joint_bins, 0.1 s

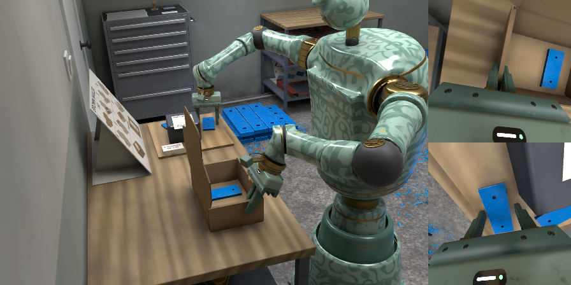R joints 112 79 -117 106 114 -88 -25, 428 -445 22, 1 1 -100, 98 -22 1, 62. L joints 102 51 -107 131 78 -88 113, 473 195 55, 47 0 -88, 0 -100 0, 9. Torso joints 285. Base. Camera 758 1082 736, -20 -87 -46, -97 25 -6

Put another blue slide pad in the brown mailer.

128 128 128 128 128 128 128 72 128 128 128 128 128 128 128 0 128 128 128 128
